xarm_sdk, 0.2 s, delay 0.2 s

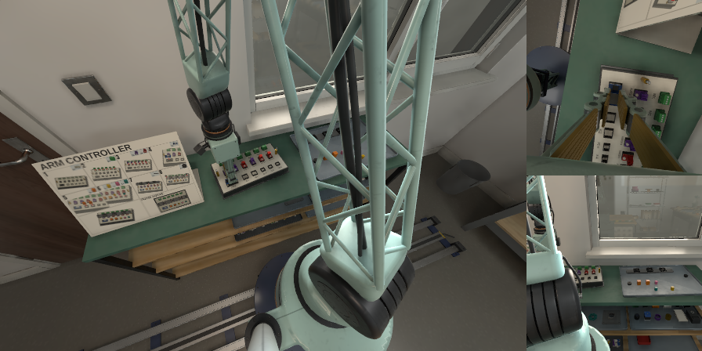R 485 185 902, -1 0 -100, 99 15 -1, 17. Base. Camera 49 187 1495, 55 -18 -82, -31 -95 0
arm.set_servo_cartesian([485.1, 184.7, 901.8, -179.6, 0.2, 98.4])
arm.set_gripper_position(80)
base.move(0.0, 0.0, 0.0)

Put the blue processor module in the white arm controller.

arm.set_servo_cartesian([485.0, 185.0, 891.6, -179.4, 0.3, 98.3])
arm.set_gripper_position(41)
base.move(0.0, -0.1, 0.0)
